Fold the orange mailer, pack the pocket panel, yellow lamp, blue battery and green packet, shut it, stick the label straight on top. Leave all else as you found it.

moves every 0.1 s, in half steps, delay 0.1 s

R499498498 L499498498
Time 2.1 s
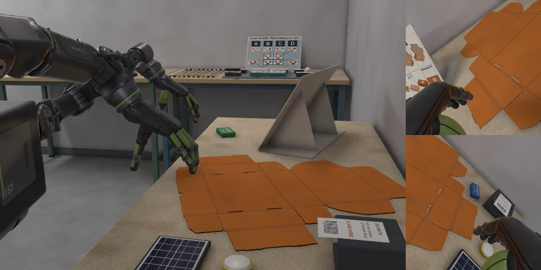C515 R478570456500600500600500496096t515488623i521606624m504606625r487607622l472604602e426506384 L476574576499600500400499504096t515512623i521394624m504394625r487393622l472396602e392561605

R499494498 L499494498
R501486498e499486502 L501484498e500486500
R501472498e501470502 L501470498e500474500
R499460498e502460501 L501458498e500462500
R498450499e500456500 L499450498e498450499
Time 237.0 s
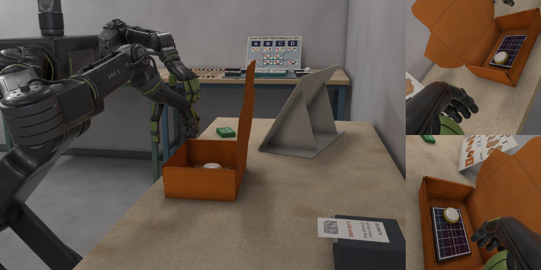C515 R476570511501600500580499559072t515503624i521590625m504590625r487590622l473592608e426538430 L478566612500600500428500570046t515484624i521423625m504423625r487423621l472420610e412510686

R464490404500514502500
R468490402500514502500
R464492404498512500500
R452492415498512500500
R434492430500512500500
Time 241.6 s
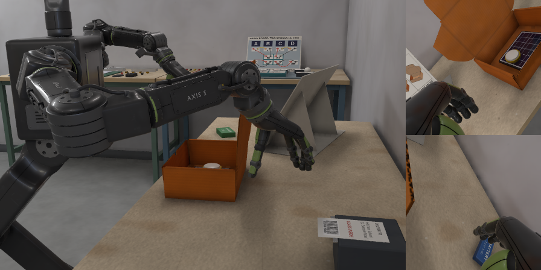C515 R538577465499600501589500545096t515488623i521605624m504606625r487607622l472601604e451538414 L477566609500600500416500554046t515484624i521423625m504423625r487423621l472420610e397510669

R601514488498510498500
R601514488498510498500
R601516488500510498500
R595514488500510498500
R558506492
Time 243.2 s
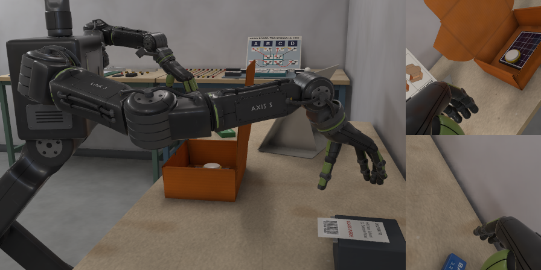C515 R571583461500600500594500535096t515488623i521605624m504606625r487607622l472602604e475541436 L477566609500600500416500554046t515484624i521423625m504423625r487423621l472420610e397510669

R498588492
R500582494
R498570498
R498554498
R498530500
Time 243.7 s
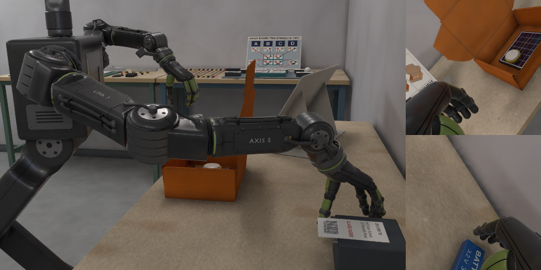C515 R571604460499600500594500535096t515488623i521605624m504606625r487607622l472602604e475549438 L477566609500600500416500554046t515484624i521423625m504423625r487423621l472420610e397510669

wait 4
R498498498m499501500
hold
hold
Rt500514502i500488501m500487501r500488500l500490504
Rm500487500
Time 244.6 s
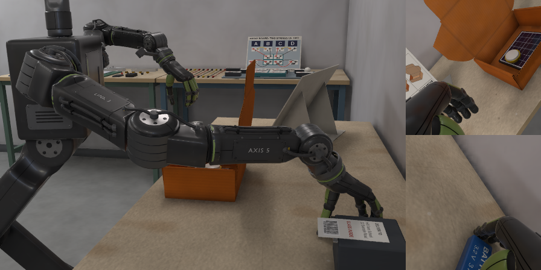C515 R571608460500600500594500535096t515488623i521605625m504607625r487607622l472601604e475551439 L477566609500600500416500554046t515484624i521423625m504423625r487423621l472420610e397510669

Rt500513501i500488500m500488500r500489500l500495502
Rt500505503i500498501m500502500r501500500l499504498
Rt500521505i499491502m500499500r500498500
Rt501536504i499482503m500494501r500496501
Rt502539501i499478502m500490500r500494501
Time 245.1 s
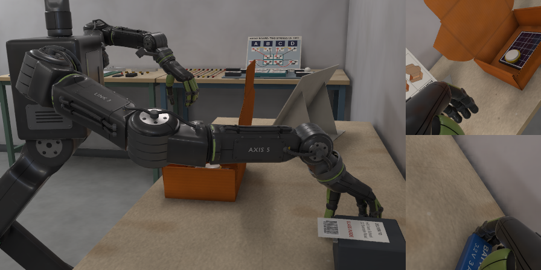C515 R571607460500600500594500535087t515497625i521598625m504598625r487598621l473592608e475551439 L477566609500600500416500554046t515484624i521423625m504423625r487423621l472420610e397510669

R498500500i499476501m501489500
Rt499535500i500474502
Rt497533499i500474501m501489500r501493501
hold
hold
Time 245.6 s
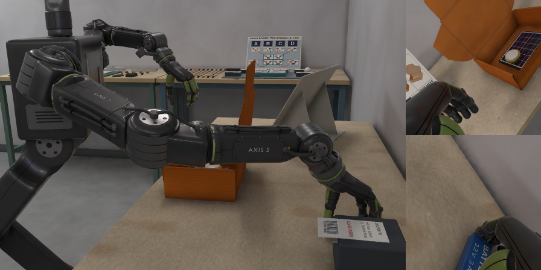C515 R571607460500600500594500535079t516503626i521597626m504597626r487597622l473592608e475551439 L477566609500600500416500554046t515484624i521423625m504423625r487423621l472420610e397510669

R496456498
R496410498
R496384500500500498500
R488392504e495452478
R462412505500496500500
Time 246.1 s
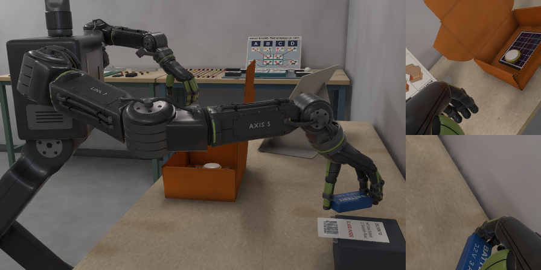C515 R570590460500600500594500535080t515502626i521596626m504597626r488597622l473592608e474545436 L477566609500600500416500554046t515484624i521423625m504423625r487423621l472420610e397510669

R430436507500492500500
R408464510500492500500
R397484512500492500500
R393496512500490502500
R393496514500488502500
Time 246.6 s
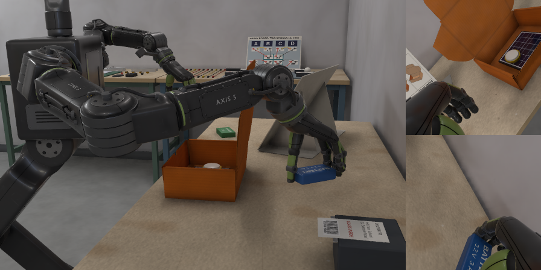C515 R549578462501600499591499541080t515502626i521596626m504597626r488597622l473592608e461540421 L477566609500600500416500554046t515484624i521423625m504423625r487423621l472420610e397510669

R393496516502490502500
R393496514502490502500
R393496514500490502500
R393496514500490500500
R393496514502490500500t501532499m500490500
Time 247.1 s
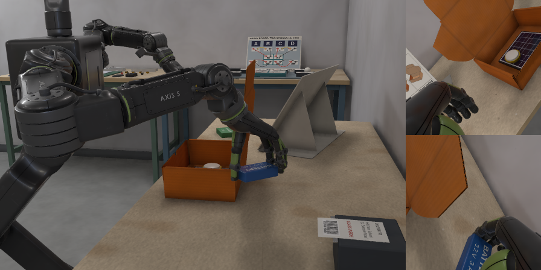C515 R520577466501600499587500549080t515502626i521596626m504597626r488597622l473593608e441536409 L477566609500600500416500554046t515484624i521423625m504423625r487423621l472420610e397510669

R395496514502490502500
R395498516500490502500
R395498516500490502500
R395496514500490502500
R403496512500490502500e418462499
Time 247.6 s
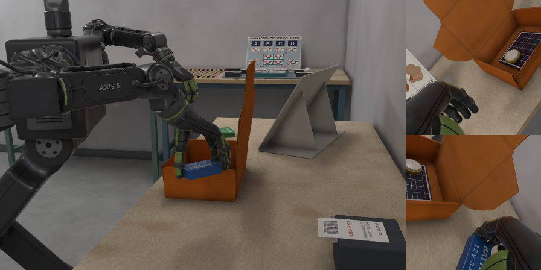C515 R492576469501600500582500557080t515501626i521595626m504596626r488596622l473593608e419526403 L477566609500600500416500554046t515484624i521423625m504423625r487423621l472420610e397510669

R440498510
R480498505
R500500500502498502500
hold
hold
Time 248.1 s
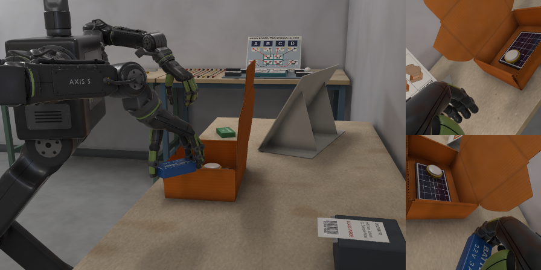C515 R481576471500600500580500560080t515501626i521595626m504596626r488596622l473593608e407521403 L477566609500600500416500554046t515484624i521423625m504423625r487423621l472420610e397510669

hold
hold
R502500500
R504500500
hold
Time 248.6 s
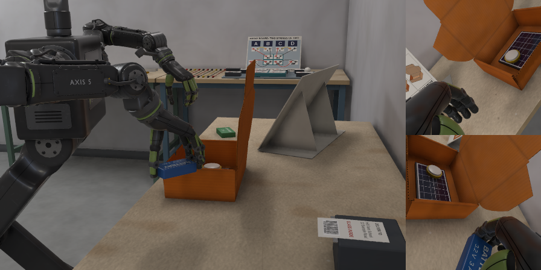C515 R481576471500600500580500560080t515501626i521595626m504596626r488596622l473593608e407521403 L477566609500600500416500554046t515484624i521423625m504423625r487423621l472420610e397510669

hold
hold
R500494502 L500494500
R500482502e500484500 L500484500e500484500
R500466500e500466500 L502468500e500466500
R502454498e498458500 L502454500e500460500
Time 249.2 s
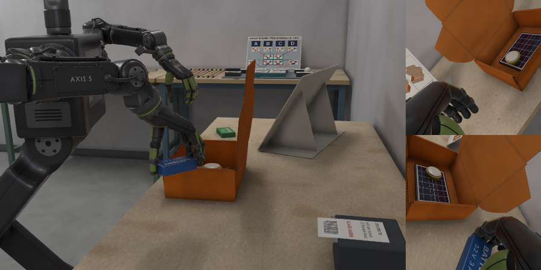C515 R481573471500600500580500560080t515501626i521595626m504596626r488596622l473594608e408520403 L476563609500600500416500554046t515484624i521423625m504423625r487423621l472420610e397509669

R502452500e500460500 L500452500e500462500
R502452500e500458500 L500454500e500460500
R500456500t501532500i500477501r499495500e500458500 L500458500e500460500
R500458500e500460500 L500458500e500460500
R500458500e500460500 L500458500e500460500
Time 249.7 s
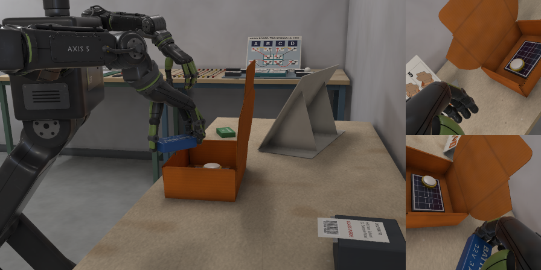C515 R481561471500600500580500560080t515501626i521595626m504596626r487596622l472594607e408508403 L477551609500600500416500554046t515484624i521423625m504423625r487423621l472420610e397498669

R500460500e500460500 L500460500e500458500
R500466500m500492500r500494500e500460500 L502466500e502458500
R500478500e502466500 L500478500e502466500
L500492500
hold
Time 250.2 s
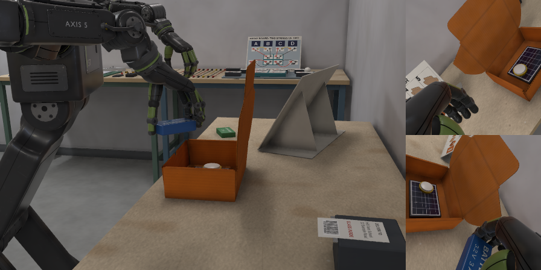C515 R481553471500600500580500560080t515500626i521595626m504596626r487596622l472594607e408498403 L477542609500600500416500554046t515484624i521423625m504423625r487423621l472420610e397487669

hold
hold
hold
R537508519500512500500
R570520541500524500500t501531500r500493501
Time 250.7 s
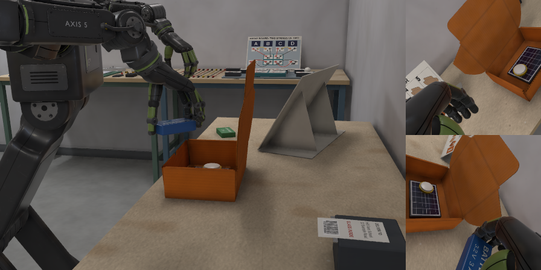C515 R482553471500600500581500559080t515500626i521595626m504596626r487596622l472594607e408498403 L477542609500600500416500554046t515484624i521423625m504423625r487423621l472420610e397487669

R576528559500528500500
R561528568500530498500
R543526582500530498500
R527526589498530498500
R510528592498532498500
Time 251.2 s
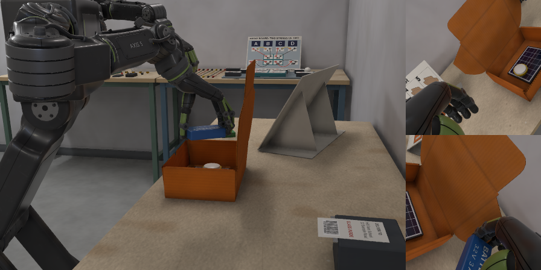C515 R498561490499600500593500537080t515500626i521595626m504595626r487595622l472594607e440515409 L477543609500600500416500554046t515484624i521423625m504423625r487423621l472420610e397487669

R496530594500532498500e609568588
R485530589500534498500e596564598
R479532583500534498500e580564607
R483534579500534500500e566562613
R493534578500534500500e554556616
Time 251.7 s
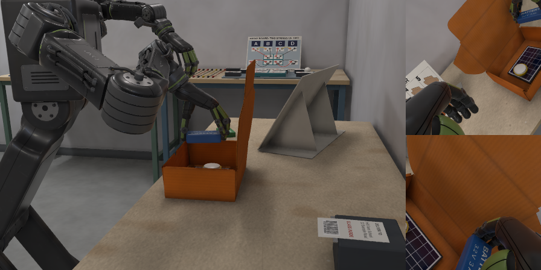C515 R496571514500600500600500506080t515500626i521595626m504595626r487595622l472594607e467534433 L477543609500600500416500554046t515484624i521423625m504423625r487423621l472420610e397487669

R507532580500534500500e541546618
R515530577500532500500e530536611
R510518546500520498500
R501504514
R498498498500500500500
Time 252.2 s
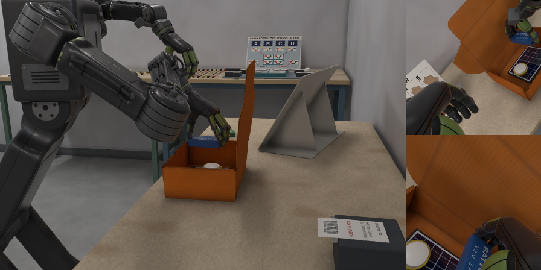C515 R498578532500600500598500480080t515500626i521595626m504595626r487595622l472594607e477545460 L477543609500600500416500554046t515484624i521423625m504423625r487423621l472420610e397487669

hold
hold
R500536496
R500576496502498500500
R498592494t500532500i499477501r501494500
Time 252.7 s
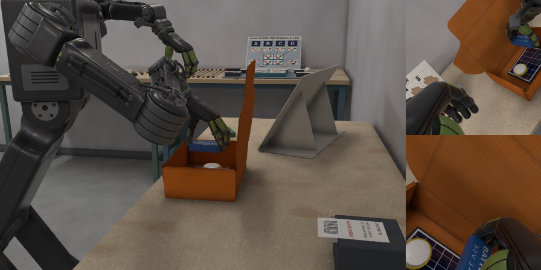C515 R498584531500600499598500481080t515500626i521595626m504595626r487595622l472594607e476546460 L477543609500600500416500554046t515484624i521423625m504423625r487423621l472420610e397487669

R498586494e478524491
R496562496
R498536498
R498526498
R498522498
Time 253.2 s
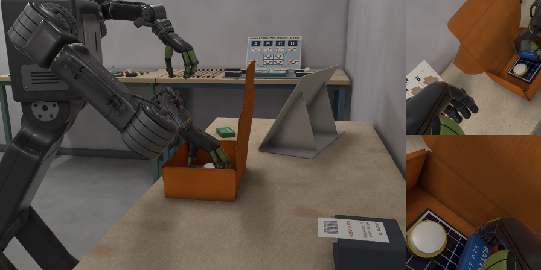C515 R498602531500600500598500482080t515500626i521595626m504595626r487595622l472594607e470552458 L477543609500600500416500554046t515484624i521423625m504423625r487423621l472420610e397487669

R498512498
hold
hold
hold
R498504498t500516501i500488501m500496500r500497500l500501500
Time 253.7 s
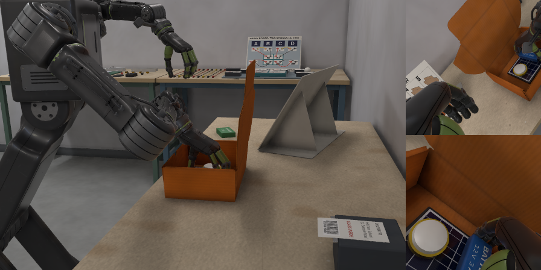C515 R498603531501600501598499481080t515500626i521595626m504595626r487595622l472594607e470553458 L477543609500600500416500554046t515484624i521423625m504423625r487423621l472420610e397487669

R498500498t500501500i500500501m500500501r500500501l500501500
Rt500498500i500502500m500502500r500502500l500502499
R496500498t500497500i500502501m500504500r500504500l500503499
Rt500495499i500504499m500508499r500509500l500508496
Rt500494498i500506498r500508500
Rt500493497i500506498l499506497
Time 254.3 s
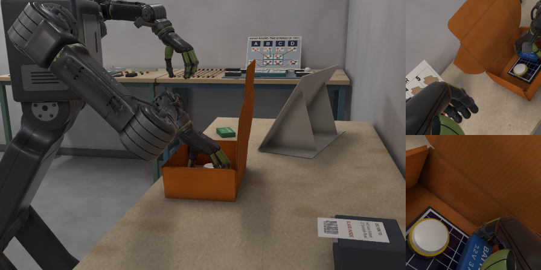C515 R498603531500600500598500482091t515494625i521600626m504600626r487601622l472598606e470553458 L477543609500600500416500554046t515484624i521423625m504423625r487423621l472420610e397487669

Rt500496499i500504499
Rt500499500i500501500
Ri500499501
hold
R498496496
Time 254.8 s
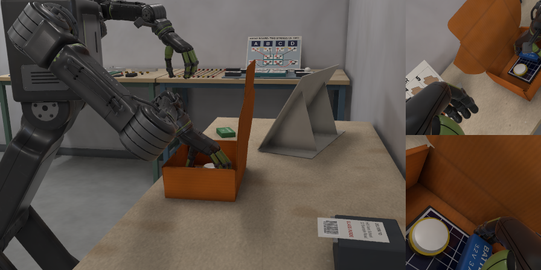C515 R498603531500600500598500482096t515489623i521605624m504604625r487605622l472604603e470553458 L477543609500600500416500554046t515484624i521423625m504423625r487423621l472420610e397487669

hold
hold
hold
R498456498 L521520529500488500500t500512500i500488500m500488500r500487500l500488499
R496414498e524472505 L544540560500474500500t500523500i500480500m500479500r500480501l500480495
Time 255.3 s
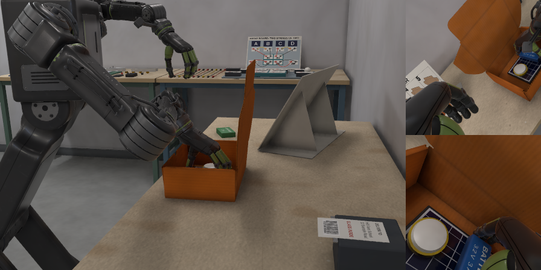C515 R498602530500600500598500481096t515490624i521603625m504604625r487605622l472604603e470553457 L477543610500600500416500554047t515484624i521422625m504422625r487422621l472419610e397487669

R498398500e532464507 L551548572500470500500m500480500r500480500
R496400496500498500500e528464505 L551550572500470498500i500489500
R491410474500488500500e515462477 L551550570500470498500
R486428447498480500500e500458442 L551548568502470498500
R485454427498472500500 L551548568502470500500
